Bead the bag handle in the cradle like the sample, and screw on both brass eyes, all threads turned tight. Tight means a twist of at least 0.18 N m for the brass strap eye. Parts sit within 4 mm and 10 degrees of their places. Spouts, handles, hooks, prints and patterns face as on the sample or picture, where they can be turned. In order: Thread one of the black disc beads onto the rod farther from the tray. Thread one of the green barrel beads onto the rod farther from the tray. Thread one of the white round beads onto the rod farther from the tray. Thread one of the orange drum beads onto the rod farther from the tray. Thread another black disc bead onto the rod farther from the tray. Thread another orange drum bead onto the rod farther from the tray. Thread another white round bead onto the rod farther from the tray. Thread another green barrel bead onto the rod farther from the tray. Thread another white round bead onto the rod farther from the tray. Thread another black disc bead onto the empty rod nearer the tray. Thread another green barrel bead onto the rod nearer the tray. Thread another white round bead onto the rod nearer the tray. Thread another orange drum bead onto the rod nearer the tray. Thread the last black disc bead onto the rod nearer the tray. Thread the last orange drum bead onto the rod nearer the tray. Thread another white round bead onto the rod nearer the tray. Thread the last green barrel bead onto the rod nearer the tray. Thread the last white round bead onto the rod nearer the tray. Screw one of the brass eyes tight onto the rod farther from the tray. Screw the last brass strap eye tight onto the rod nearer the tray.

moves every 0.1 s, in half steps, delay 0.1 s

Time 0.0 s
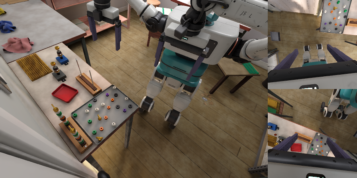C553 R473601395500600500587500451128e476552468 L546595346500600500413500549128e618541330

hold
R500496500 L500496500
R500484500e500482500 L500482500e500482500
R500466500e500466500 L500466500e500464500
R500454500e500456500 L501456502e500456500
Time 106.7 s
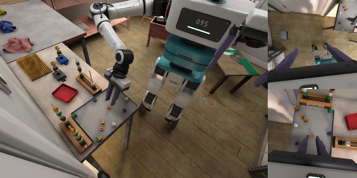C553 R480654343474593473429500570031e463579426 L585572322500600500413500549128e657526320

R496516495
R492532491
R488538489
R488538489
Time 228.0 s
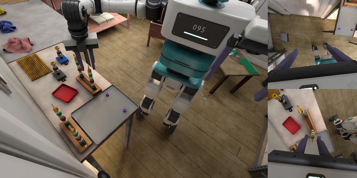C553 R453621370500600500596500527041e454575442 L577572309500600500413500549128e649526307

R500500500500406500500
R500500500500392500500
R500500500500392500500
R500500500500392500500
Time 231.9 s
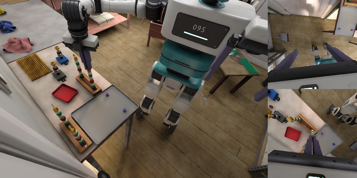C553 R453620370500600500599500484003e454575442 L577572309500600500413500549128e649526307

R500500500500514500500
R500500500500554500500
R500500500500590500500
R500500500500606500500
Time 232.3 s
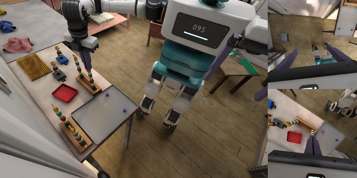C553 R453620370500600500586500448003e454575442 L577572309500600500413500549128e649526307

R499500498500608500500
R499500498500606500500
R500502500500608500500
R498502501498608501500
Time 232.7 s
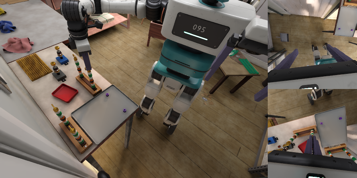C553 R453620370500600500520500402003e454576441 L577572309500600500413500549128e649526307

R498500501498608501500e500494503
R498500501500608500500
R498502501500608500500
R498502501500606500500
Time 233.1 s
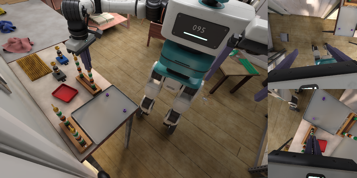C553 R453620370500600500442500419003e454575442 L577572309500600500413500549128e649526307

R498502501500606500500
R498502501500608500500
R500502500500608500500
R500502500500608500500
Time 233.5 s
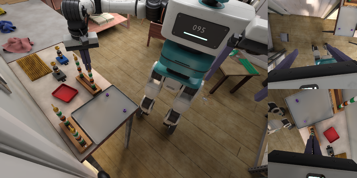C553 R453620370500600500401500487003e454576442 L577572309500600500413500549128e649526307

R498502501500606500500
R498500501500606500500e500494503
R498500501500608500500
R500500500500608500500
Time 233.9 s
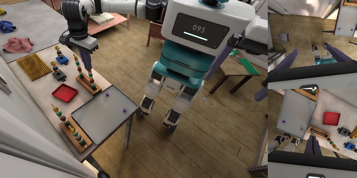C553 R453620370500600500423500564003e454575442 L577572309500600500413500549128e649526307

R500500500500608500500
R500500500500606500500
R500500500500606500500
R502500499500608500500
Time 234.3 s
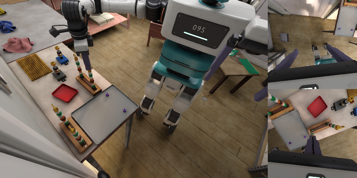C553 R453621370500600500494500600003e454575442 L577572309500600500413500549128e649526307

R502500499500608500500
R500500500501608502500
R499500498501594502500
R499500498500554500500
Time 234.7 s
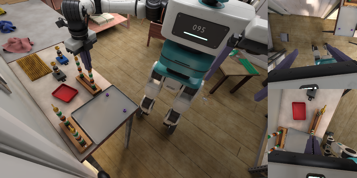C553 R453621370500600500566500575003e454576442 L577572309500600500413500549128e649526307

hold
hold
R500500500500530500500
R500500500500560500500
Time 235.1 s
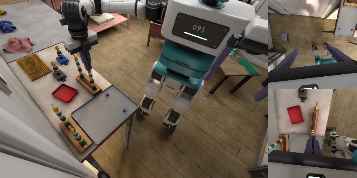C553 R453621370500600500577500564003e454576442 L577572309500600500413500549128e649526307

R500500500500568500500e500492506
R500500500500564500537
R500500500500542500500
hold
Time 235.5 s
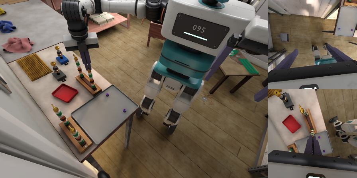C553 R453621370500600500597500526006e454575442 L577572309500600500413500549128e649526307

hold
hold
hold
R500500500500492500500
